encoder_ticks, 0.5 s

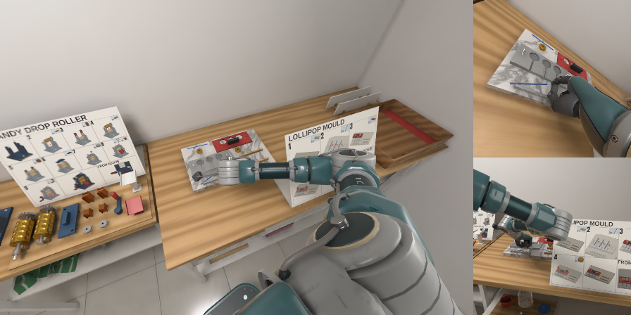R joints 31 56 -62 111 16 -74 85, 484 -239 47, -1 -1 -100, 91 -42 -1, 0, tips 33 78 94, 29 110 121, 6 41 64, -10 38 59, -22 38 55. Torso joints 835. Base. Head -34 51. Camera 116 -47 700, 52 -35 -78, -56 -83 0
2400,2682,1345,3316,2229,1204,3010,0,33,78,94,29,110,121,6,41,64,-10,38,59,-22,38,55,835,0,0,2048,1660,2627

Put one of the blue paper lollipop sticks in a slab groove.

2400,2668,1342,3289,2218,1216,3005,0,33,78,94,29,110,121,5,41,64,-10,38,58,-22,38,55,835,0,0,2048,1660,2627
